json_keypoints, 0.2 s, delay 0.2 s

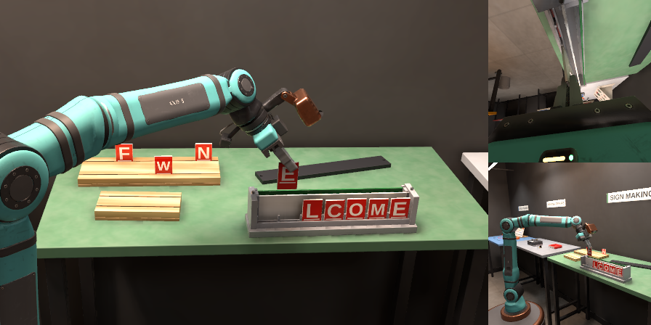R 330 -629 175, -14 -60 -79, 97 -23 1, 3. Base. Camera -909 -57 826, 85 -31 -43, -33 -94 3
{"arm": {"points": [346.9, -556.6, 269.7, 318.9, -626.2, 175.3, 341.2, -631.6, 175.5]}, "base": [0.0, 0.0, 0.000]}

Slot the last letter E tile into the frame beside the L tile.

{"arm": {"points": [338.0, -564.1, 257.3, 310.8, -634.1, 163.1, 330.2, -638.7, 163.1]}, "base": [0.0, 0.1, 0.000]}
